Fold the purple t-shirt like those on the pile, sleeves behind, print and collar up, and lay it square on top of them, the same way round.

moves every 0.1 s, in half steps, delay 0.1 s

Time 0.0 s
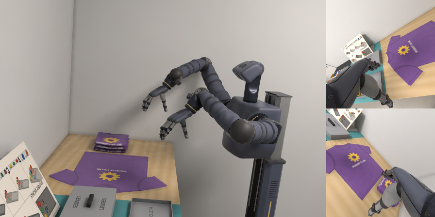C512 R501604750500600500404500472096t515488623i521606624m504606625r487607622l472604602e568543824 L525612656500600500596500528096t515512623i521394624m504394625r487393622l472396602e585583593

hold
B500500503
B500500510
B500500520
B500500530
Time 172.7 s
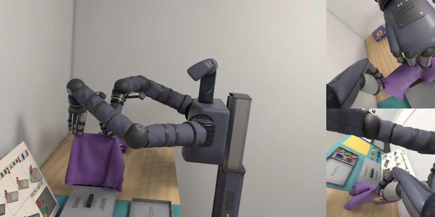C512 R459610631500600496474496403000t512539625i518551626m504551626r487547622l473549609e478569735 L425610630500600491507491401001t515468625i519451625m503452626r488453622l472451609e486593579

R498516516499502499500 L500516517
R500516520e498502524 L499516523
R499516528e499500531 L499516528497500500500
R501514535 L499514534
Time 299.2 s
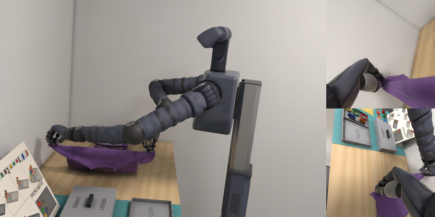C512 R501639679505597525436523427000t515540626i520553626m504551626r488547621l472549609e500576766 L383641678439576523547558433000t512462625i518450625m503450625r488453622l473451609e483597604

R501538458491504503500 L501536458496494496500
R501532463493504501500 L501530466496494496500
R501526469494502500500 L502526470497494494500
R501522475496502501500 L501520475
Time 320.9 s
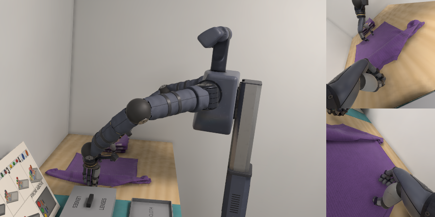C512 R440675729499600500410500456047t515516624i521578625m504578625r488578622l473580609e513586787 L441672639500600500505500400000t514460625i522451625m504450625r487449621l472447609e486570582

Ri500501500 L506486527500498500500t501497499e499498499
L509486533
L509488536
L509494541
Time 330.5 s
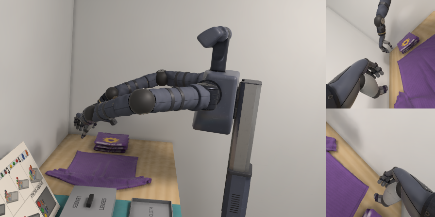C512 R412635748493599514401495487029t515525624i521569625m504569625r488569622l472572609e506564783 L417620670464586535518543412031t515476625i521431625m504430625r488429622l472427609e488560578

L432464501509468524500
L437478489500466517500
L445488480494464511500e494526511
L458508476489466503500e497532508
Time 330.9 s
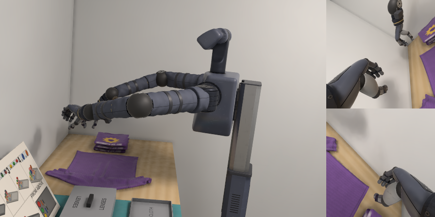C512 R412635748493599514401495487029t515525624i521569625m504569625r488569622l472572609e506565783 L402612670442576529529553420031t515476625i521431625m504430625r488429622l472427609e486564580

L472526471482472493500e498530507
L487536471481478485500e496528510
L496538476484480477500e497522508
L508542479489482469500e496520510
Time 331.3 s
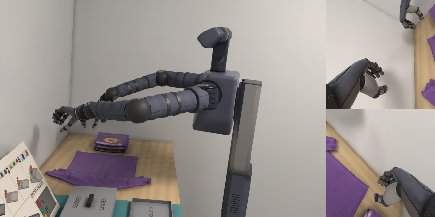C512 R412635748494599514401495487029t515525624i521569625m504569625r488569622l472572609e506564783 L395616664441580508548542423031t515476625i521431625m504430625r488429622l472427609e486570582

L517540486495484463500e496516510
L524538493498488460500e495518513
L528532501501494463500e494512511
L531528504502496465500e496510510
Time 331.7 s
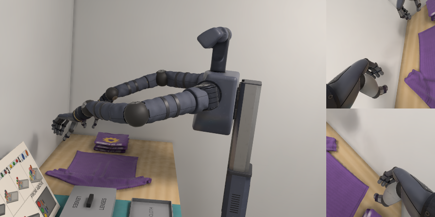C512 R412635748493599514401495487029t515525624i521569625m504569625r488569622l472572609e506564783 L399625660464593497565523427031t515476625i521431625m504430625r488429622l472427609e484574585

L531520506502498468500e497510508
L530516508502502473500e497508508
L527512508503504480500e498506504
L520506506502502484500e500506503
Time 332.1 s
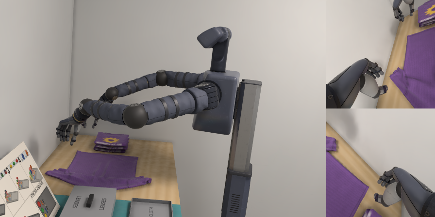C512 R412635748494599514401495487029t515525624i521569625m504569625r488569622l472572609e506564783 L406631661487599498569508428031t515476625i521431625m504430625r488429622l472427609e483576587

L514504503502500490500
L507502502502500496500
hold
hold
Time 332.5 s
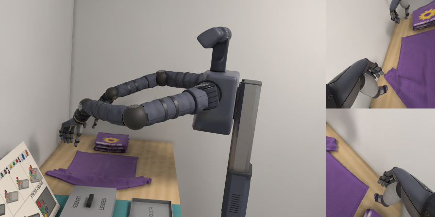C512 R412635748494599514401495487029t515525624i521569625m504569625r488569622l472572609e506564783 L410632662494600500569504427031t515476625i521431625m504430625r488429622l472427609e483577587

hold
R500508500e500510500 L500508500e499506501
R500522500e500524500 L500522500e499522501
R500540500e500538500 L500538500e499536501
R500550500e500546500 L499548501e499544501
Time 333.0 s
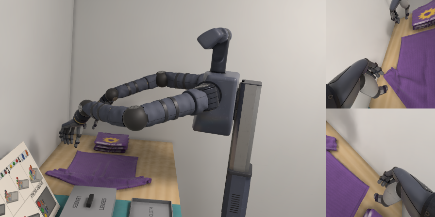C512 R412637748494599514401495487029t515525624i521569625m504569625r488569622l472572609e506567783 L410634662494600500569504428031t515476625i521431625m504430625r488429622l472427609e483579587

R500554500e500550500 L499554501e500548503
R500544500e500542500 L500544500e500544503
R500534500e500534500 L501534499e500536500
R501532499e500534500 L503532500e500534500
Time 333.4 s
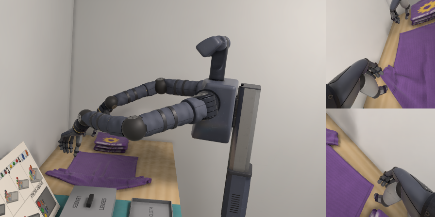C512 R412649748494599514401495487029t515525624i521569625m504569625r488569622l472572609e506578782 L410645662494600500569504428031t515476625i521431625m504430625r488429622l472427609e483591587

R501532499e500534500 L503534500e499534501
R500532500e501532501 L500532500e499534501
R501536501e500534500 L500536500e499536501
R501534501e500534500 L500534500e499534501
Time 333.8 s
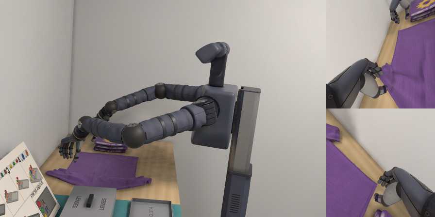C512 R412656748494599514401495487029t515525624i521569625m504569625r488569622l472572609e506586782 L410653662494600500569504427031t515476625i521431625m504430625r488429622l472427609e484598587

R500528500e500532500 L500530500e499532501
R500518500e500524503 L500518500e499526499
hold
hold
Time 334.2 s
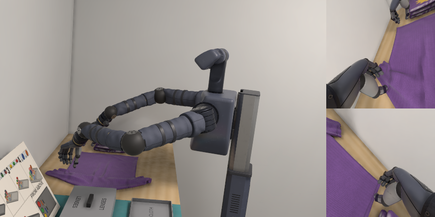C512 R412662748493599514401495487029t515525624i521569625m504569625r488569622l472572609e506591783 L410658662494600500569504427031t515476625i521431625m504430625r488429622l472427609e483604587

hold
hold
hold
R497502500 L494502503
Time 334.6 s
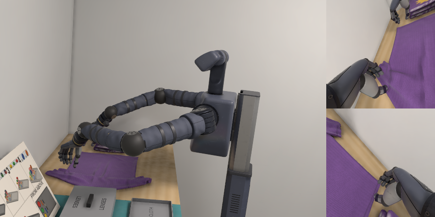C512 R412661748493599514401495487029t515525624i521569625m504569625r488569622l472572609e506590783 L410658662494600500569504428031t515476625i521431625m504430625r488429622l472427609e483603587

R493502501501502501500 L487504504500498500500
R487504501501504501500 L474506508500496500500
R484506501501504501500 L464508512500492500500
R480508502503504503500 L457510513501490501500
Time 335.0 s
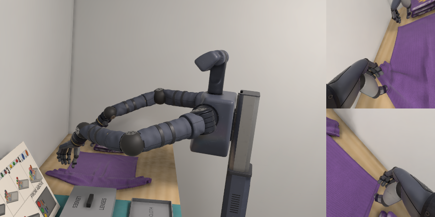C512 R410662748493599514401495489029t515525624i521569625m504569625r488569622l472572609e505592780 L406659664494600500570504429031t515476625i521431625m504430625r488429622l472427609e481604591

R477508502503506503500 L453510514501490501500
R477506502503506503500 L453510514500492503500
R477506502504506502500 L453510514500492503500
R477508502504504502500 L453510514500490503500
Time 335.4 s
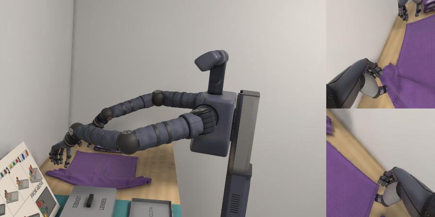C512 R406663749492598516401493492029t515525624i521569625m504569625r488569622l472572609e503593777 L397661666494600500575505433031t515476625i521431625m504430625r488429622l472427609e478606598

R477508499503504503500 L453510514500490503500
R479506501503506503500 L456510515500490503500
R482506501503506503500 L460510513500492503500
R487504501 L472506508500494503500
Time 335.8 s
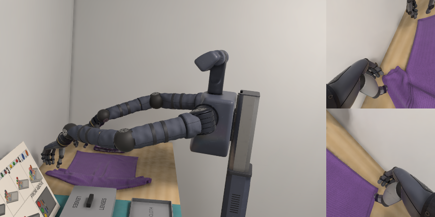C512 R401665749492598519400492496029t515525624i521569625m504569625r488569622l472572609e500596770 L387663670493600500579506439031t515476625i521431625m504430625r488429622l472427609e474607609

R490502501501502501500 L482504504
hold
L499500501
L500498500500498500500
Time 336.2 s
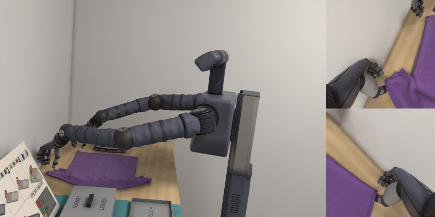C512 R398666749491598520400491498029t515525624i521569625m504569625r488569622l472572609e499597767 L383664671492600500580506441031t515476625i521431625m504430625r488429622l472427609e473608615

hold
hold
hold
hold
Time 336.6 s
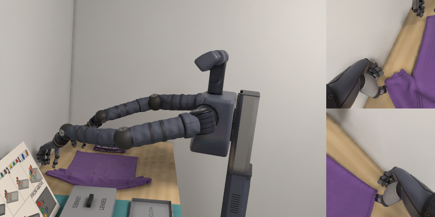C512 R398666749491598520400491498029t515525624i521569625m504569625r488569622l472572609e499597767 L383664671492600500581506442031t515476625i521431625m504430625r488429622l472427609e473607615

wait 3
R501502501 L500504500
R501506501 L500508500
R501512501499500499500 L501514501
R501516501 L503520500500500497500
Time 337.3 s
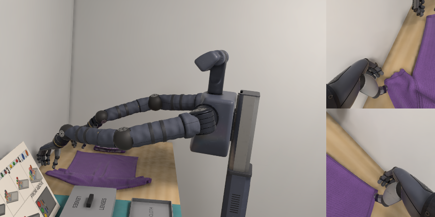C512 R399667750491598520400492498029t515525624i521569625m504569625r488569622l472572609e500598767 L383666671492600500581506442031t515476625i521431625m504430625r488429622l472427609e473608615

R503518500497500497500 L503522500
R503518500 L504522502
R501516501497500497500 L503522503501500499500
R503516500 L501520501
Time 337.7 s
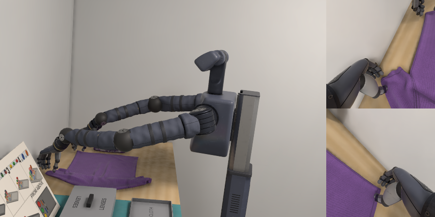C512 R399670750493598518400493498029t515525624i521569625m504569625r488569622l472572609e500600766 L383670671493600500581505442031t515476625i521431625m504430625r488429622l472427609e473610617

R501514499499498499500 L501516501
R500510500 L501510499499500499500
L501504499
L500500500
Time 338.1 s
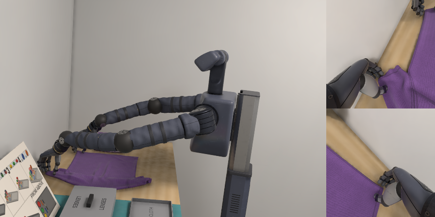C512 R399673750494598517400494497029t515525624i521569625m504569625r488569622l472572609e500602765 L383673671495600500581504442031t515476625i521431625m504430625r488429622l472427609e473612618

hold
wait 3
R501502501 L500502500
R501506501 L500504500
R500508500
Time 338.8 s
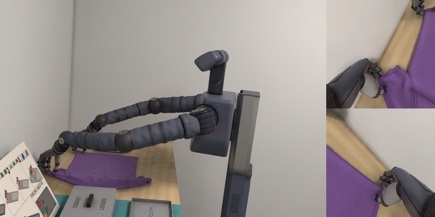C512 R399673750494598517400494497029t515525624i521569625m504569625r488569622l472572609e500602765 L383674671495600500581504442031t515476625i521431625m504430625r488429622l472427609e473612618

R500506500 L500504500
R500506500
R500508503 L500504500
R500510503 L500504500
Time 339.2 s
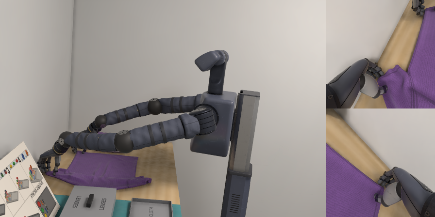C512 R399674750494598517400494497029t515524624i521569625m504569625r488569622l472572609e500603764 L383674671495600500581504442031t515476625i521431625m504430625r488429622l472427609e473612619

L500506500
Rt501500500
L499506501
Rt501500500 L499508501
R499510501
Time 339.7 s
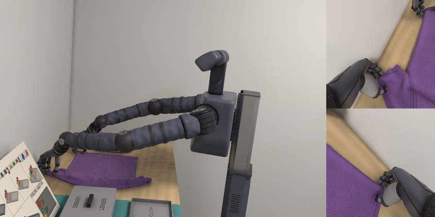C512 R399674750494598517400494497029t515525624i521569625m504569625r488569622l472572609e500603764 L383674671494600500581504442031t515476624i521431625m504430625r488429622l472427609e473612619

hold
hold
Rt501504500i500495500m500496500r500496500l500496500 Lt500495500i500504500m500504500r500504500l500504500
Rm500495500r500495500l500495500 Lt500494500i500505500m500505500r500505500l500505500
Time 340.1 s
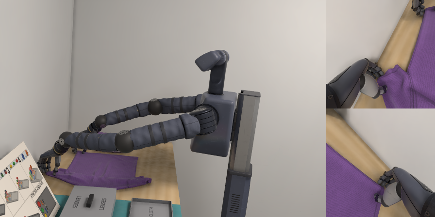C512 R399674750494598517400494497029t515525624i521569625m504568625r488569622l472571609e500604764 L384674671495600500581504442031t515476624i521431625m504430625r488430622l472427609e473612619

Ri500494500m500495500r500495500l500495500 L499510499i500505500m500505500r500505500l500505500
Rt501504500i500494500m500495500r500495500l500495500 Lt501495500i500506500m500505500r500505500l500505500
R497512503t501504500i500494500m500495500r500495500l500494500 Lt501495500i500505500m500505500r500505500l500505500
Rt501504500i500494500m500495500r500495500l500494500 Li500506500m500505500r500505500l500505500
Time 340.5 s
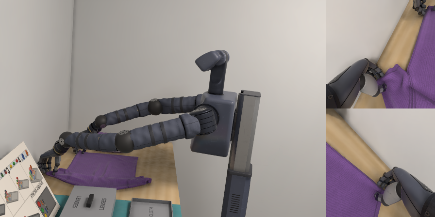C512 R399674750494598517400494497017t514528624i521561626m504561625r488562622l472564609e500604764 L384674671495600500581504442018t515470625i521438626m504437625r488437622l472435609e473612619

Rt501504500i500494500m500495500r500495500l500494500 Lt500495500i500506500m500505500r500505500l500505500
R499510501t501505500i500494500m500495500r500495500l500494500 Lt500495500i500506500m500505500r500505500l500504500
Rt501505500i500494500m500495500r500495500l500494500 Lt500494500i500506500m500505500r500505500l500505500
R497512503t501505500i500493499m500494500r500494500l500494500 Lt501494500i500506500m500505500r500506500l500505500
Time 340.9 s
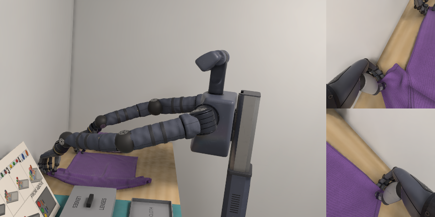C512 R400674750494598517400494497009t514531624i521555626m504556626r488557622l472557609e500604764 L384674671495600500581504442009t514467625i521444626m504442626r488442622l472440609e473612619

Rt501505500i500493499m500494500r500494500l501494500 L497512500t501493499i500507499m500506499r500506500l501505500
Rt501506500m500494500r500494500l501494500 Lt501498499i499507498m500506499r500506500l501505500
Rt502506500i500496499m500495500r500494500 L499512501i499506498m500507499r500506500l500505500
Rt502506499m500498499 Ll500504500
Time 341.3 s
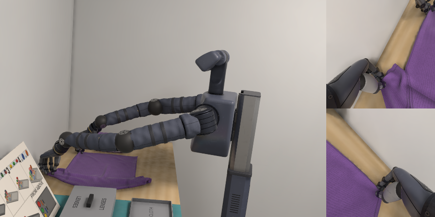C512 R399674750494598517400494497001t513534625i521548625m504550626r488550622l472550610e500604764 L384674671494600500581505442003t515466625i521449626m504447626r488449622l473446609e473612620

Rt503515495i499493497m500495497 Lm500506500l500505500
R499510501t504522492i498489495m501493496 Lt501490497i499505498m500502498
R499510501t504524491i498487494m501492496 Lt502482495i499509497m501504497
Lt503476492i499512495m501505496
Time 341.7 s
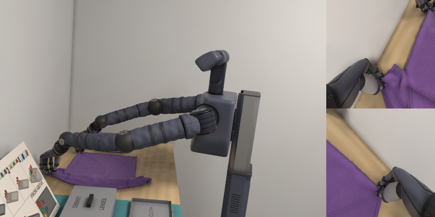C512 R399674750494598517400494497000t513535625i521549625m504549626r488547622l473549610e500604764 L383674671494600500581505442002t514466625i521450625m504449626r488452622l472451609e473612620

hold
hold
R497512503 L497512500
hold
hold
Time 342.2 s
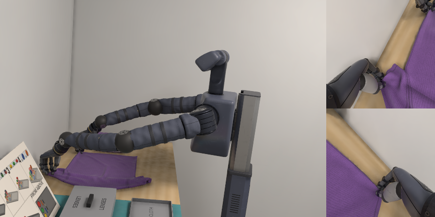C512 R399675750494598517400494497000t513536625i521549625m504549626r488547622l473549610e500604764 L384674671494600500581505442001t515465625i522450626m504448626r488452622l472451609e473612620

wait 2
R499508501 L499508499
R499504501 L497500497500500500500
R499498501501502501500 L496488493500500503500
R500490500503502503500 L497474489500498506500
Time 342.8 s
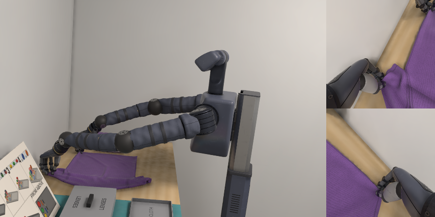C512 R399674750494598518400494498000t513536625i521549625m504549626r488547622l473549610e500603765 L383674670494600500581505442000t515464625i522450626m504448626r488452622l472451609e473612618

R501480499504500507500 L503458486501494507500t503478492
R507474499505500511500 L510448485501492510500
R513472499507502516500 L519444485501492516500
R517476500507502519500 L529446487501490518500
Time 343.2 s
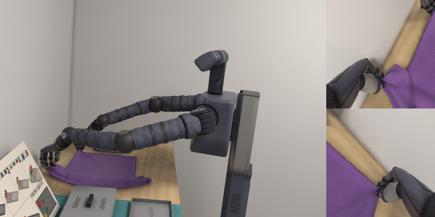C512 R400670750488597521401488498000t513536625i521549625m504549626r488547622l473549610e500600768 L384665668488599500583510445000t515464625i522450626m504448626r488452622l472451609e474609611

R517480500507502519500 L534452489502488517500
R518482499507502516500e511484529 L538456494504488516500
R518484499507500513500 L541460497504488513500
R520484500505500511500 L543464495504488510500e518496464
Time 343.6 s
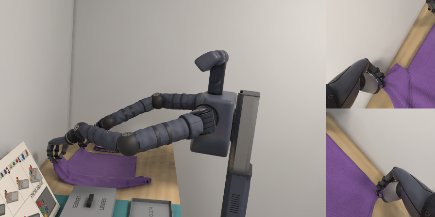C512 R404665750475593527403474498000t513536625i521549625m504549626r488546622l473549610e503596777 L392653666474596500586523454000t515464625i523449626m504448626r488452622l472451609e480607595

R523486501505502511500 L545466498504488510500e519494465
R524488499505502511500 L551470498504490510500
R525490501505502509500 L555474500503490509500
R527492499504502507500 L555478500501490507500
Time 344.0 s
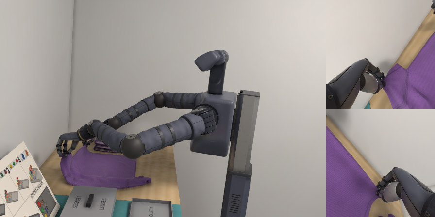C512 R408662750468589531406467498000t513536625i521549625m504549626r488546622l473549610e506595782 L403647665466594500587531462000t515464625i523449626m504448626r488453622l472451609e484607587

R523494501503502506500 L548480501503490506500
R520496500503502503500 L540488501501492504500
R513498502 L528494501
R507498499501500501500 L518496502500498500500
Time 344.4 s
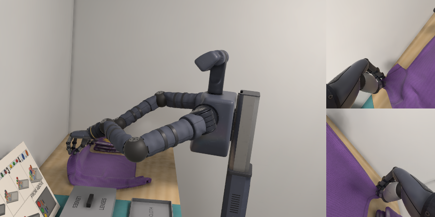C512 R412661750465588533407464499000t513536625i521549625m504549626r488546622l473549610e507595784 L411644665463593499588535467000t515463625i523449626m504448626r488453622l472451609e486608585

R503500500 L508498500
hold
hold
hold
hold
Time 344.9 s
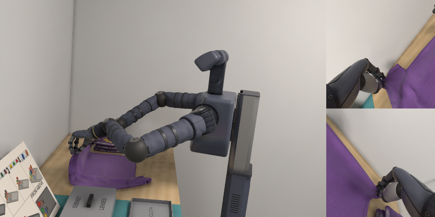C512 R413661750465587533407463498000t513536625i521549625m504549626r488546622l473549610e508595785 L412643665463593499588535468000t515463625i523449626m504448626r488453622l472451609e487608584

R504500499501500501500 L508500500501498501500
R507500499 L517500500501498504500
R511500500501500504500 L530502499501496504500
R516500502503502506500 L542504501501494507500e510506490
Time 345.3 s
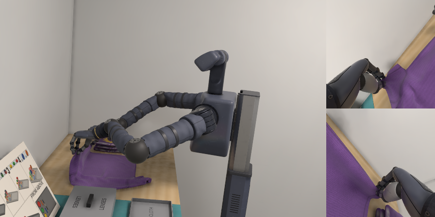C512 R414661750464587534407462498000t513536625i521549625m504549626r488546622l473549610e508596785 L415643665461592499588537469000t515463625i523449626m504448626r488453622l472451609e488609583

R523502501504502507500e504502507 L554508501503492509500e513510488
R524504499505502509500e505502509 L562514501504492510500e517518489
R524504499505502509500e507506507 L564518500504490510500e516522493
R521506499505502509500e507510507 L561520500503490509500
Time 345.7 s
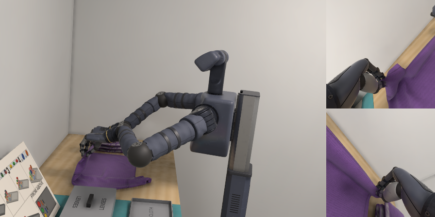C512 R419661750459583538410456498000t513536625i521549625m504549626r488546622l473549610e509597787 L428646665454589499587544476000t515463625i523449626m504448626r488453622l472451609e491612580

R521510499504502507500e507510507 L558526503503492509500
R521514502504502507500e506512506 L556536504504492507500
R520516500504502507500 L552542503503492506500
R518520499503502506500 L547548503503494506500t503479492
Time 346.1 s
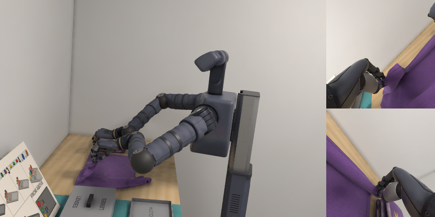C512 R423664750455579541413451498000t513536625i521549625m504549626r488546622l473549610e510600788 L440653665450586499585549483000t514463624i523449626m504448626r488453622l472451609e494619581

R516520499501502504500 L538552502504494504500
R513520502500500506500 L532554502503494503500
R510518502500500506500 L524550502501496501500
R507516502 L518544502501498501500e510518507
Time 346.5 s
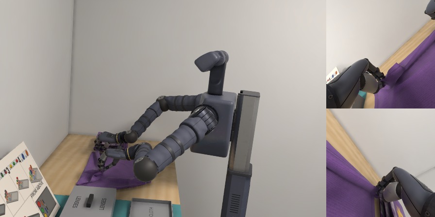C512 R425668750452578541414448498000t513536625i521549625m504549626r488546622l473549610e511603789 L446662666447585498584552487000t514463624i523449626m504448626r488453622l472451609e497625582

R506512500500500503500 L511532500
R503506500 L506520500
L503510500
L500502500500498500500
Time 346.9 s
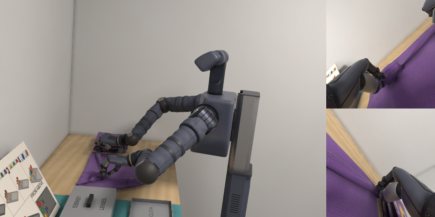C512 R426670750451577541415447498000t513536625i521549625m504549626r488546622l473549610e512605788 L448668666447585499584552488000t514463624i523449626m504448626r488453622l472451609e499628583

hold
hold
R499498499 L496492501500502500500
R496492498500500497500 L489482503499502499500
